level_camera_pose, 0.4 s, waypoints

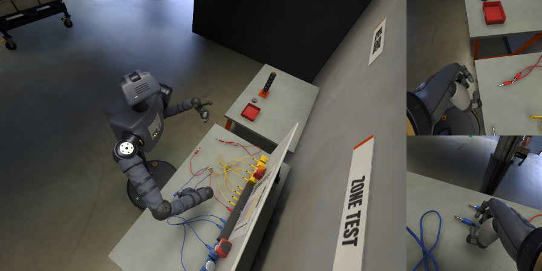R 7 1274 344, -25 91 -32, -78 0 62, 14, tips 17 26 106, 17 67 108, 6 43 74, -10 40 66, -21 39 60. L 163 1172 947, 30 79 -53, -34 -43 -83, 14, tips 17 -27 107, 17 -67 108, 6 -44 74, -10 -40 66, -21 -39 59. Base. Camera 1311, 9 82 57, 99 -11 0
R502818336475591468422500562014t500500500i500500500m500500500r500500500l500500500 L541793487530579447466457417014t500500500i500500500m500500500r500500500l500500500 B500500500

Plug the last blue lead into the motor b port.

R498828335474592469424500565014r500500499 Lt500500499i500500501l500500499
